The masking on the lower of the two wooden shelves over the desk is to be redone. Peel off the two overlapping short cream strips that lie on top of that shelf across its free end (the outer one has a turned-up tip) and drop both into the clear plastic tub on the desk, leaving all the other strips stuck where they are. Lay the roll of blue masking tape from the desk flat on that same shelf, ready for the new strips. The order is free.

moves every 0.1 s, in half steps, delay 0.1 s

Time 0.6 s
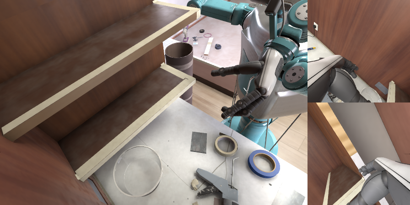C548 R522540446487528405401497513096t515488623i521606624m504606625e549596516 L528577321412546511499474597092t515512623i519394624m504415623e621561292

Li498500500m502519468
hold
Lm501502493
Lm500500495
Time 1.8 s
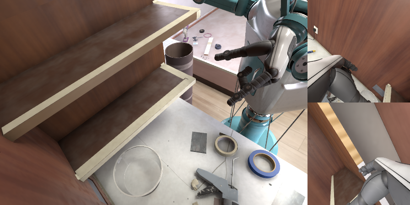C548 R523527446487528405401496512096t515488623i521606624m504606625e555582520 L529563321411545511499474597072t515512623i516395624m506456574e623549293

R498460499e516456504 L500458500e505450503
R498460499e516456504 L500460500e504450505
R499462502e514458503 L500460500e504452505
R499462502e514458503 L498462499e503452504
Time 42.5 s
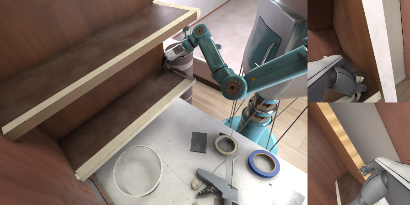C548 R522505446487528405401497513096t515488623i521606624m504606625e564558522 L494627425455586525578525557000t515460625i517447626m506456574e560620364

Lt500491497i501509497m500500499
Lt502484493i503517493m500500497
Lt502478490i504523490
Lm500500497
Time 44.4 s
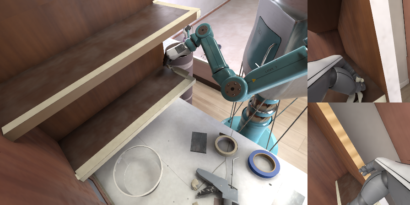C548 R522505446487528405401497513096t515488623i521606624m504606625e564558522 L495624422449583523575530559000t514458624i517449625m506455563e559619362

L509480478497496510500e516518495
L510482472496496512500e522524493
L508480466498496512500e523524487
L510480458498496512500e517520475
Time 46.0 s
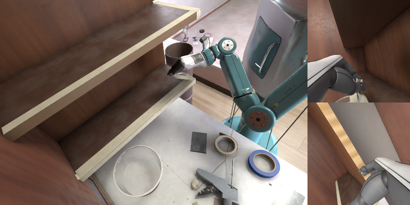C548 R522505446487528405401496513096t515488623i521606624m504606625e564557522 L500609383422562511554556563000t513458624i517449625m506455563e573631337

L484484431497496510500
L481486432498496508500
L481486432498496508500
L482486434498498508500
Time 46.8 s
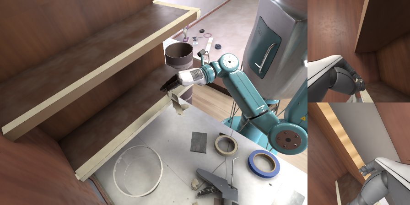C548 R522505446487528405401496513096t515488623i521606624m504606625e564557522 L492602357415553507544563564000t513457624i517449625m506455563e580626315

hold
hold
hold
hold
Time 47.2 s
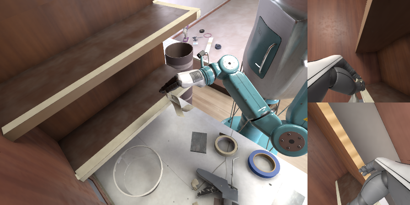C548 R522505446487528405401497513096t515488623i521606624m504606625e564557522 L492602355415553506544563564000t513457624i517449625m506455563e581625313

hold
hold
hold
hold
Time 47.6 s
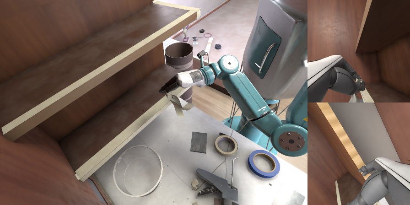C548 R522505446487528405401496513096t515488623i521606624m504606625e564557522 L492602355415553506544563564000t513457624i517449625m506455563e581625313

hold
L490508488501500503500
L482516475
L469524459498498504500
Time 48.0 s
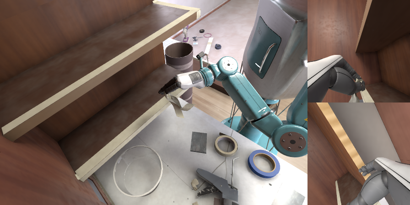C548 R522505446487528405401496513096t515488623i521606624m504606625e564557522 L490603353415552507543563564000t513457624i517449625m506455563e581625312

L460532448498498504500
L449540433499498506500
L444544426499498506500
L439546421499498506500
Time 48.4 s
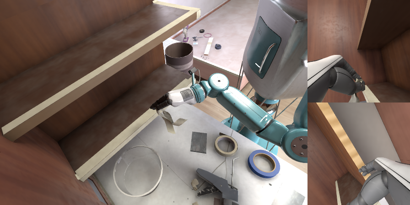C548 R522505446487528405401496513096t515488623i521606624m504606625e564557522 L481610341413549505540565564000t513457624i517449625m506455563e584623307

L439548421499498506500
L439548421499498506500
L438548423499498506500
L441548427499498506500
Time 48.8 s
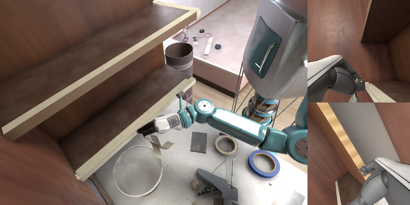C548 R522505446487528405401496513096t515488623i521606624m504606625e564557522 L468620325411545503537568564000t513457624i517449625m506455563e585621305

L446546434499498506500
L455546452500498504500e469500525
L465548473500498504500e470500527
L472550488
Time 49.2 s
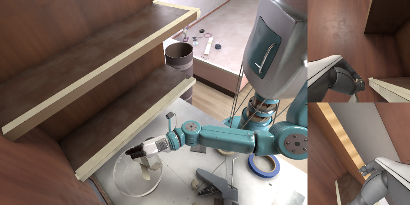C548 R522505446487529405401496513096t515488623i521606624m504606625e564557522 L457631312409542502533569564000t513457624i517449625m506455563e579621310

L479550498
L482550504
L485552508t505480492
L484554510
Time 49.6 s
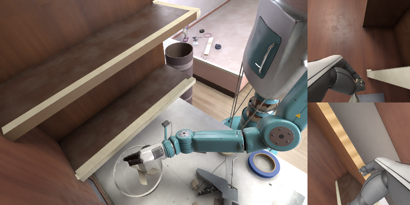C548 R522505446487529405401496513096t515488623i521606624m504606625e564557522 L452641312409541502532570564000t512457624i517449625m506455563e573622317

L485552508
L487542507
L490532506
L494518503
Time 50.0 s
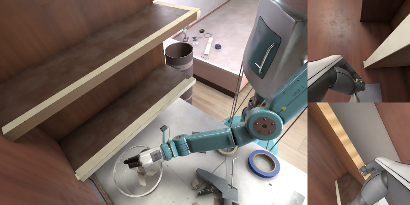C548 R522505446487529405401497513096t515488623i521606624m504606625e564557522 L449651313409541502532570564000t513458624i517450625m506455563e567621325

hold
hold
hold
hold
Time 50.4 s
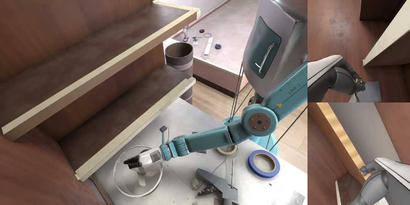C548 R522505446487528405401496513096t515488623i521606624m504606625e564557522 L449653314409541502532570564000t513458624i517450625m506455563e564620328

hold
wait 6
Lt504487494i503513494m500500502
Lt503504499i500496500m500501506
Lt502519501i498486500m500503508
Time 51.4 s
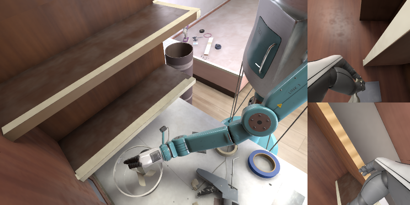C548 R522505446487528405401497513096t515488623i521606624m504606625e564557522 L449653314409541502532570564000t513458624i519450625m506455564e564620328

Lt501522501i497481500m500501508
Li497481500m500500506
Lt500508499m500500502
Lm500499502
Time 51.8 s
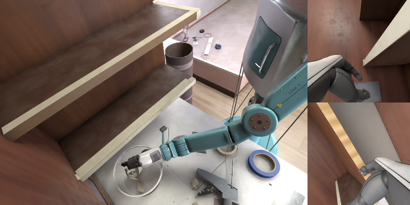C548 R522505446487528405401497513096t515488623i521606624m504606625e564557522 L449653314409541502532570564020t515478625i516430625m506457573e564620328

hold
hold
hold
hold
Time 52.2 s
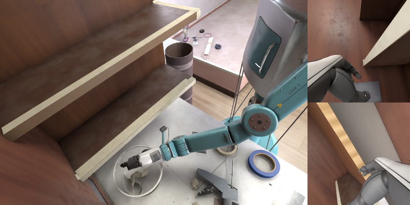C548 R522505446487528405401497513096t515488623i521606624m504606625e564557522 L449653314409541502532570564023t515479624i515427625m506456574e564620328

hold
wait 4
Lt500505502i501494502m500500507
Lt500516502i500482501m499493526
Lt500524500i502477500m497467545
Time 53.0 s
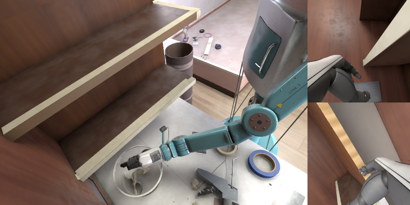C548 R522505446487528405401497513096t515488623i521606624m504606625e564557522 L449653314409541502532570564024t515480624i515425626m506456576e564620328

Lt500526498i504478498m498445542
Lt500520497i504487498m500450524
Li502491498m499470506
Li502495499m500484500
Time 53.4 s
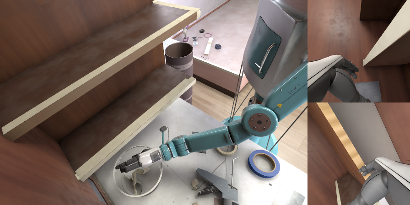C548 R522505446487528405401497513096t515488623i521606624m504606625e564557522 L449653314409541502532570564089t515508624i519399625m504409625e564620328

hold
hold
L513494500501498498500t500496501i501504501m500503500
L530488499502496496500t500495501i500503501m500503500
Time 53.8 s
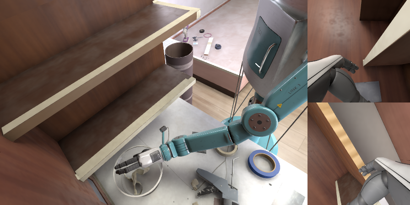C548 R522505446487528405401497513096t515488623i521606624m504606625e564557522 L449653314409541502532570564096t515512623i521394624m504394625e564620328

L548478498505494496500t500482504i500512503m500509501
L562470498505492496500t500494501i500502500m500504500e577530452
L580466498505488494500t500491500i500505499m500508500e583524448
L589468501508486493500t500495499i500501498m500511500e583518453
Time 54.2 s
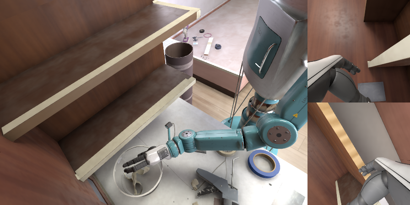C548 R522505446487528405401497512096t515488623i521606624m504606625e564557522 L458649313410544499532567568081t515500626i521407628m504401626e578627319

L598476501509484491500t500493499m500512500
L600488502510482489500t500492500i500506499m500512500
L602502503513480489500t500491500i500509500m500512500
L600514502514480487500t500490500i500510500m500510500
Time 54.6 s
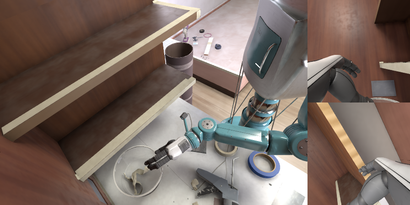C548 R522505446487528405401496512096t515488623i521606624m504606625e564558522 L479644313414551492528560575067t515493625i521409626m504414625e595630310

L600520502514478487500t500492500i500510500m500505500
L600522502512476486500t500498499i500502499m500502499
L600524507512476486500t501486498i500510499m500507499
L599526508514476487500t500499500i500503500m500501500e554510510
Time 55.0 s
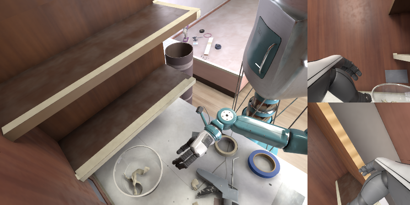C548 R522505446487528405401497512096t515488623i521606624m504606625e564558522 L501648313422560485521549584047t515484625i521421626m504423625e609632309

L598526510515474485500t500492499i500507500m500503500e551510515
L597528512515474485500t500505500i500499500m500497500e549510523
L596528516515472485500t500504500e548512529
L596528518515472485500m500498500
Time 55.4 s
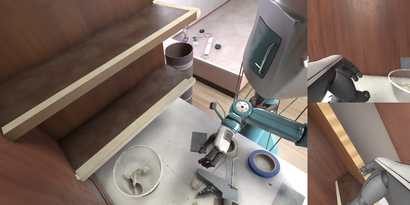C548 R522505446487528405401497512096t515488623i521606624m504606625e564557522 L523653315432570479511538592037t515478624i521426625m504426625e621634312

L595530520515472483500e555518551
L595532522515472483500e569524581
L595530522515472483500e572520596
L595530522515472483500e566508586
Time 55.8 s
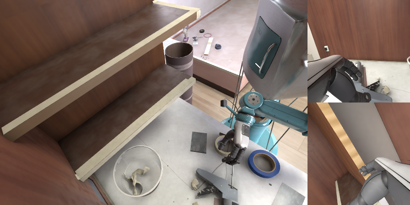C548 R522505446487528405401497513096t515488623i521606624m504606625e564558522 L543660319446580476497527596044t515482624i521424625m504424625e633637322

L595530522515472483500e556496562
L593532521515472483500e549490545
L580530519514476487500
L568532517510482489500
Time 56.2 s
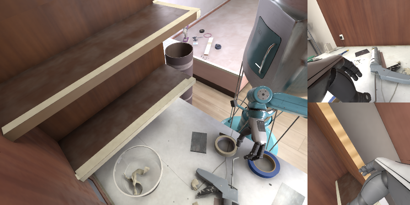C548 R522505446487528405401497513096t515488623i521606624m504606625e564557522 L564667323461589476480517596044t515483624i521424625m504424625e647637336

L554536517506490492500
L542538515
L530534511501498498500
L520526508
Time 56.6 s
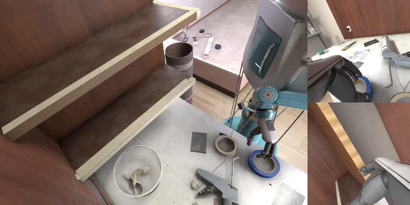C548 R522505446487528405401497513096t515488623i521606624m504606625e564558522 L577674327468592478472513595044t515483624i521424625m504424625e655634341

L509514505
L504504502
hold
hold
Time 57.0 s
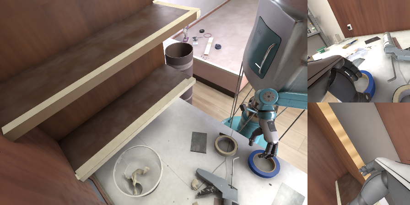C548 R522505446487528405401496513096t515488623i521606624m504606625e564557522 L580678328468592478472513595044t515483624i521424625m504424625e657632341

hold
L502504501
L504508502
L505512503
L504512502
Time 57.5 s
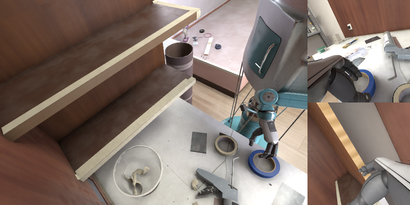C548 R522505446487528405401496513096t515488623i521606624m504606625e564557522 L580679328469592478472513595044t515483624i521424625m504424625e657632341

L504510502
L504510502
L502512501
L500512500
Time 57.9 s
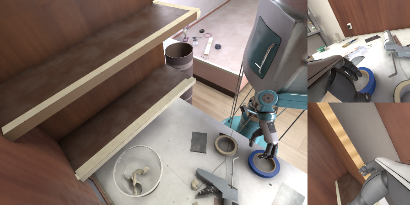C548 R522505446487528405401497513096t515488623i521606624m504606625e564557522 L581681329468592478472513595044t515483624i521424625m504424625e658632342

L500510500
L502510501
L502512501
L500512500
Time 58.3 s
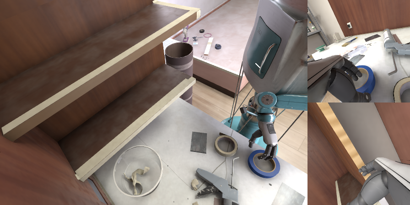C548 R522505446487528405401497513096t515488623i521606624m504606625e564557522 L581684329468592478472513595044t515483624i521424625m504424625e658632342

L500512500
L500512500
L500510500
L500510500
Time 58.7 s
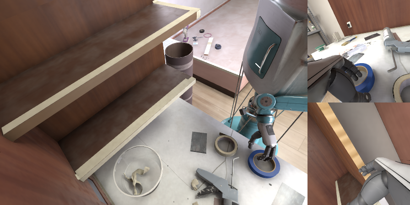C548 R522505446487528405401497513096t515488623i521606624m504606625e564557522 L581686329468592478472513595044t515483624i521424625m504424625e657632342

L500512500
L500512500
L500508500
hold
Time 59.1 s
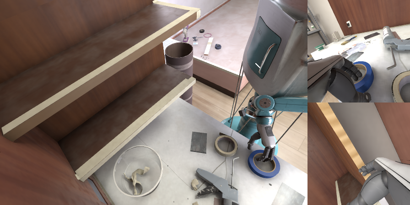C548 R522505446487528405401497513096t515488623i521606624m504606625e564557522 L581689329468592478472513595044t515483624i521424625m504424625e657633342

hold
L503502499t500499500i500501500m500501500
L504502500t500495500i500504500m500504500
L503502499
Lt500495500i500504500m500504500
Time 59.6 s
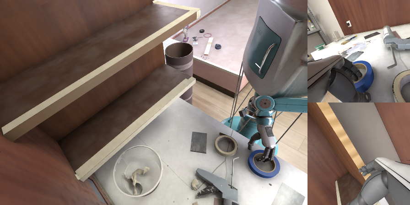C548 R522505446487528405401497513096t515488623i521606624m504606625e564557522 L582689329469592478472513595041t515481624i521425625m504425625e657632342

L500502500i500501500m500501500
Lt501488498i500508499m500504499
Lt500499500i500501500m500500501
Lt500491498i500506499m500504499
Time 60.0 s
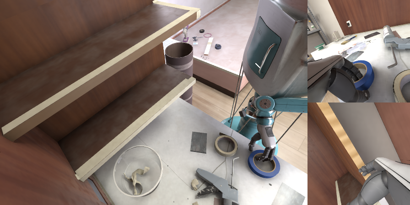C548 R522505446487528405401497513096t515488623i521606624m504606625e564558522 L582689329468592478472513595031t516475624i521430625m504429625e657632342

Lt499505501i500498501m500500501
Lt499501501i500501501m500502500
Lt500502501m500500501
L500502500t501492498i500506498m500503499
Lt500496500i500505500m500505500
Li500505500
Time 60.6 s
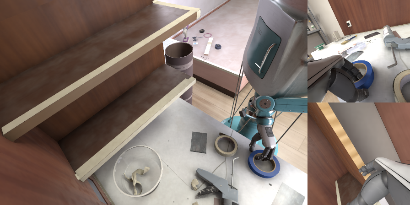C548 R522505446487528405401496513096t515488623i521606624m504606625e564557522 L582690329468592478472513595024t515472624i521434625m504431625e657632342

Lt499500501m500504500
Lt500498501i500499500m500505500
Lt500497500m500505500
Lt500501500m500504500
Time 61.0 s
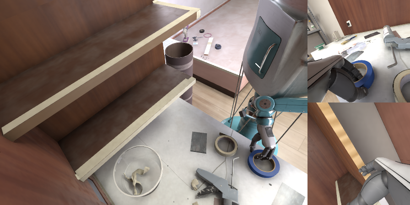C548 R522505446487528405401496513096t515488623i521606624m504606625e564557522 L582690329468592478472513595017t515469624i521437626m504437625e657632342

Lm500505500
Lt501491498i500506499m500502499
Lt501483495i500511497m500504498
hold
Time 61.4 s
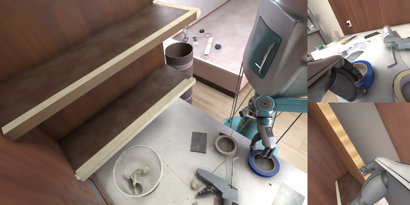C548 R522505446487528405401497513096t515488623i521606624m504606625e564557522 L582690329468592478472513595013t515468624i521438625m504441625e657632342

Lt501483494i500510496m500506497
Lt502481493i499512496m500507497
Lt502479492i499513495m500508496
hold
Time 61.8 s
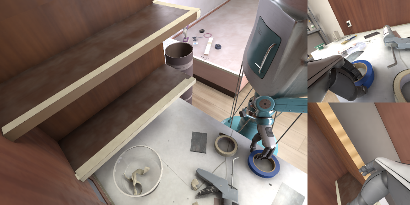C548 R522505446487528405401497513096t515488623i521606624m504606625e564558522 L582690329468592478472513595011t515466624i521438625m504440625e657632342

hold
R500496500 L500496500
R502486501e505484503 L500488500e504488509
R503472499e512470504 L500474500e509474522
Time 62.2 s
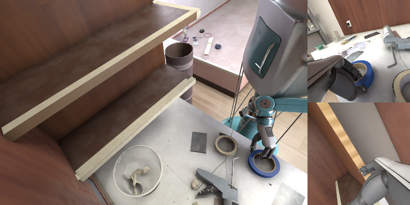C548 R522505446487529405401497513096t515488623i521606624m504606625e564557522 L582689329468592478472513595011t515466624i520438625m504441625e657632342

R504458500e512458502 L500460500e510462528
R504450502e510452498 L500450500t502478492i500514495e510458528
R500446500e506448497 L500444500t502475490i500516494m501509496e510456523
R498452499e508452497 L500452500t502474489i500517494e508458520
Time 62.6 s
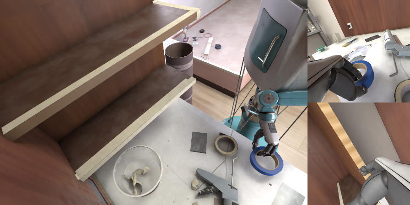C548 R522495446487528405401496512096t515488623i521606624m504606625e566549522 L582680328468592478472513595011t515466624i520438625m504441625e659625347

R500458500e509458500 L500458500t503471487i500519492m501510495e505460516
R500460500e508460502 L502460501e504460513
R500460500e507458499 L502458501e504458513
R497458501e507456499 L500456500m500511495e505458516
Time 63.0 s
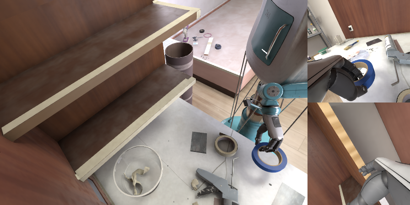C548 R522487446487528405401496512096t515488623i521606624m504606625e568539521 L582672329468592478472513595011t515465624i522439625m505440625e660617351

R497458501e507458499 L500456500e503458515
R499458502e506458501 L500458500e503458515
R500458500e504458500 L500458500e503458515
R500458500e504458500 L500456500e502458517
